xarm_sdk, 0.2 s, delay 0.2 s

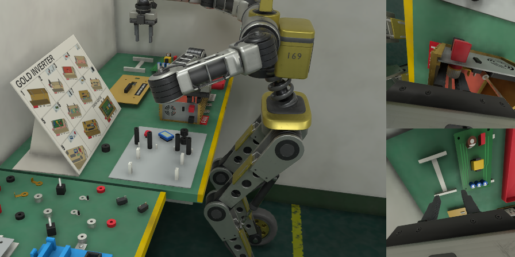R 536 -367 137, 0 0 -100, -99 10 0, 50. L 255 71 16, 0 0 -100, 100 -5 0, 19. Base. Camera 104 1457 710, 10 -87 -48, -99 -13 3
right.set_servo_cartesian([536.4, -367.2, 137.3, -179.9, 0.1, -95.8])
right.set_gripper_position(389)
left.set_servo_cartesian([255.4, 71.2, 16.3, -179.9, 0.2, 87.2])
left.set_gripper_position(144)
base.move(0.0, 0.0, 0.0)

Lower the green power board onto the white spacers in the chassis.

right.set_servo_cartesian([536.1, -367.2, 137.6, -179.9, 0.1, -95.8])
left.set_servo_cartesian([254.8, 71.1, 21.2, -180.1, 0.2, 87.1])
base.move(-0.1, -0.1, 0.0)
